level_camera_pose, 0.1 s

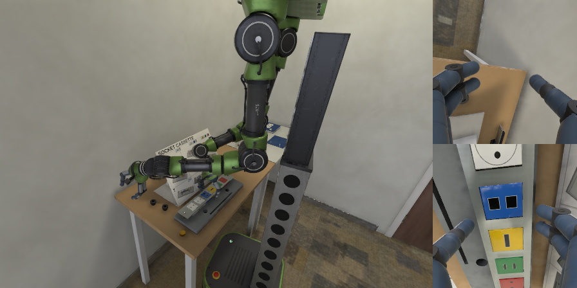R 7 717 838, 1 100 3, -81 -1 58, 76, tips 0 -47 145, 12 46 146, -12 46 147. L -346 606 697, -50 87 7, -79 -48 37, 62, tips 0 40 145, 12 -39 146, -12 -39 147. Base. Camera 1568, 3 46 89, 100 -6 0
R502679459501600503419499558076t500500500i500500500m500500500 L414651424450587507421452537062t500500500i500500500m500500500 B500500500

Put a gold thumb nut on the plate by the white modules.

R502679459501600503419499558078t500499500i500501500m500501500 L414652424450587506421452538059t500496500i500504500m500504500
